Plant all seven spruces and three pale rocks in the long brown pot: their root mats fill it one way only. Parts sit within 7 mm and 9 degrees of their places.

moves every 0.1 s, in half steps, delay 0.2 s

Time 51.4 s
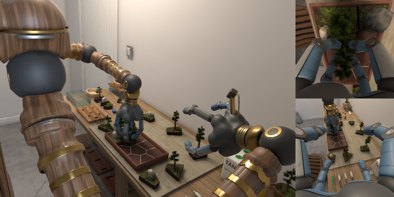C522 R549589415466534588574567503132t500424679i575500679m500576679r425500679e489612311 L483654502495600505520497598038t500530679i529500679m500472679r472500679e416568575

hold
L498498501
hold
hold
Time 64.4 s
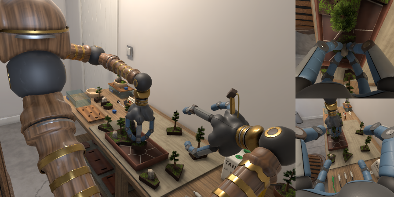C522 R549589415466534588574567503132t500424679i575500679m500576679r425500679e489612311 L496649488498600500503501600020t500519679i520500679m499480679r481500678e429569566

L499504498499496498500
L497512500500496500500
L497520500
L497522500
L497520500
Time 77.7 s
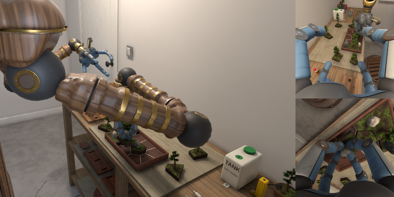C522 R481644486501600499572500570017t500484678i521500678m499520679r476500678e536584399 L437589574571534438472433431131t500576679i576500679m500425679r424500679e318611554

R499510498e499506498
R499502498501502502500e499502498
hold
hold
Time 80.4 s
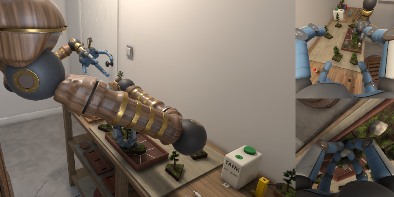C522 R480656487501600501572499570017t500484678i521500679m500520679r477500678e534590398 L437589574571534438472433431131t500576679i576500679m500425679r424500679e318611553

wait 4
Rt500504498i492503497m502490495r508501497
R499502498t500501499i498501499m501497498r502500499
Rt500499500i501500500m500501500r499500500
Rt500499500i502500500m500501500r499500500
Rt500498500i502500500m500502500r498500500
Rt500497500i503500500m500502500r498500500
R499502496t500491500i506500500m500507500r493500500
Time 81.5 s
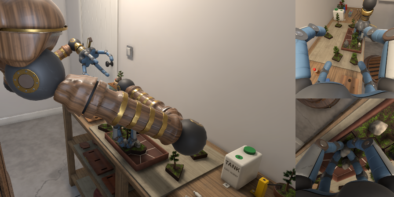C522 R480656487501600501572499570020t500482678i522499679m499521679r475500679e534590398 L437589574571534438472433431131t500576679i576500679m500425679r424500679e318611553

R499500496t500486501i511501500m500512500r488500500
Rr490500500
Rt500491501r495500500
Rt500494500r500501500
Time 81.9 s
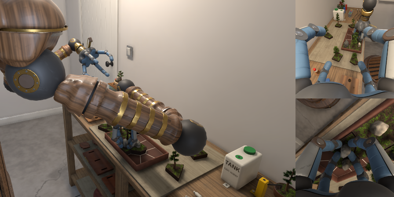C522 R480656487501600501572499570033t500474678i528499679m499527679r469500679e534591398 L437589574571534438472433431131t500576679i576500679m500425679r424500679e318611553

Rt500495500r502500500
hold
hold
Rt500500501
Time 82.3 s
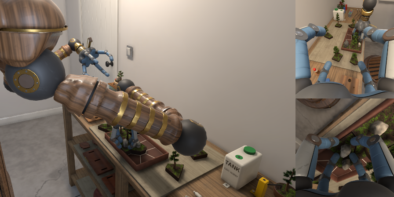C522 R480656487501600501572499570049t500465678i534500679m499534679r465500679e534590398 L437589574571534438472433431131t500576679i576500679m500425679r424500679e318611553

R499498498t500502500
hold
R500496497
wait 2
R499496498
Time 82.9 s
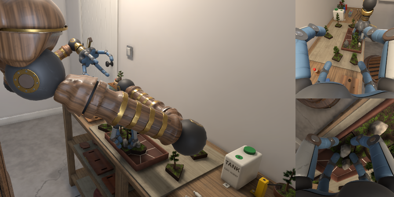C522 R480656487501600501572499570049t500465679i534500679m499534679r466500679e534590398 L437589574571534438472433431131t500576679i576500679m500425679r424500679e318611553

R499482498
R500466497
R503446495
R511428491500496500500e515462506
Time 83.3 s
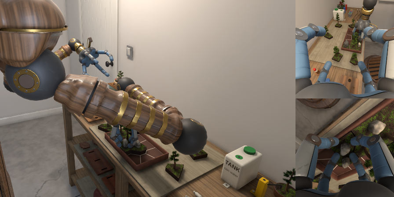C522 R480653487501600501572499570049t500465679i534500679m499534679r466500679e534590398 L437589574571534438472433431131t500576679i576500679m500425679r424500679e318611553

R529420481500484500500e524448488
R547422468499470498500e528442468
R566442457498460501500e526446444
R581464450498454501500t500497500i503500500m501503500r497500500
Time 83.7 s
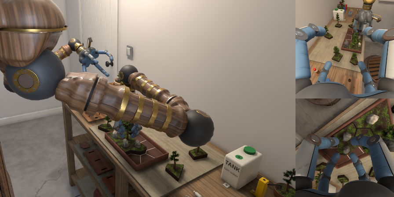C522 R485638485501600501565498576049t500465679i534500679m499534679r466500679e538582397 L437589574571534438472433431131t500576679i576500679m500425679r424500679e318611553

R590482445498450501500t500492500i509500500m501509500r491500500
R591494444498448501500t500491500i509500500m500510500r490500500
R590500445500446500500i507500500r493500500e504468415
R590500445499446498500
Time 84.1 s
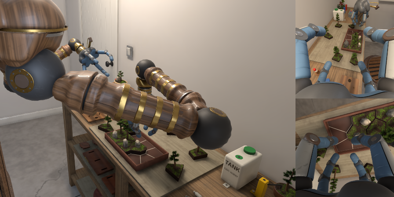C522 R503631474500600500534500594059t500461679i539500679m500539679r461500679e542572380 L437589574571534438472433431131t500576679i576500679m500425679r424500679e318611553

R590498445499450498500
R588498446500454500500
R576500451500462500500
R563500460499472498500e495480460
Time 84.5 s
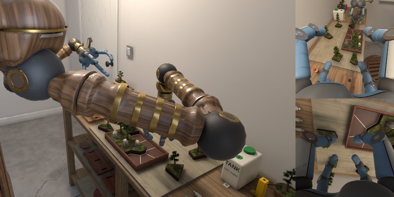C522 R523631462500600500494500600069t500456679i544500679m500544679r456500679e542566361 L437589574571534439472433431131t500576679i576500679m500425679r424500679e318611553

R548498470499480498500e497482471
R533498477500488500500e496490480
R518498487502494499500
hold
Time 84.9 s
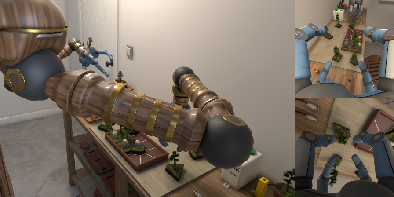C522 R536631454499600500474500597069t500456679i544500679m500544679r456500679e540562350 L437589574571534438472433431131t500576679i576500679m500425679r424500679e318611553

R499498498499500498500
hold
R499502498
R499518498
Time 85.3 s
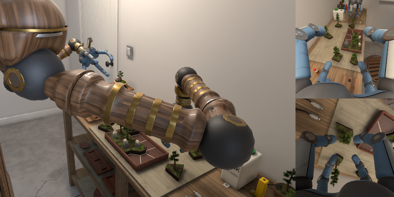C522 R538631453500600500472500596069t500456679i544500679m500544679r456500679e540561348 L437589574571534438472433431131t500576679i576500679m500425679r424500679e318611553

R497538497
R497556497
R500568497
R500572497e493534504
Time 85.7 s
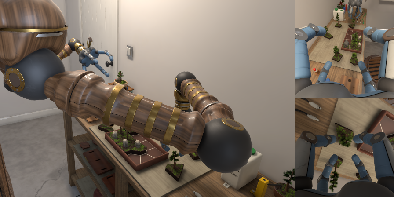C522 R538637453500600500472500596069t500456679i544500679m500544679r456500679e540564349 L437589574571534438472433431131t500576679i576500679m500425679r424500679e318611553

R499570498t500502500i497500499m500496499r502500500
R499556498t500505500i494500499m500494499r505500500
R497544497i495500500m500494500
R499532496t500505500i496500500m500495500r505500500
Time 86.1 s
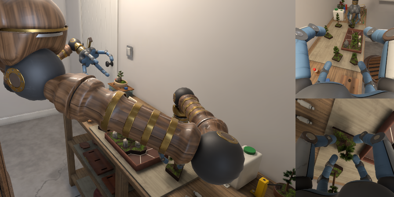C522 R538653453500600500473500596066t500457679i543500679m500543679r457500679e538572349 L437589574571534438472433431131t500576679i576500679m500425679r424500679e318611553

R499524498t500505500i496500500m500495500r505500500
R499512498i495500500m500495500r505500500
Rt500505500m500495500r505500500
R500498497t500504500i496500500m500495500r505500500
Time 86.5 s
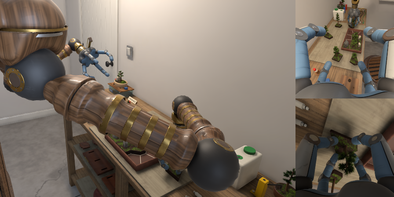C522 R538660453500600500472500596053t500464679i537500679m500536679r463500679e536576349 L437589574571534438472433431131t500576679i576500679m500425679r424500679e318611553

Rt500504500i495500500m500495500r505500500
Rt500504500m500495500r505500500
Rt500504500i495500500m500495500r505500500
Rt500504500i495500500m500495500r505500500
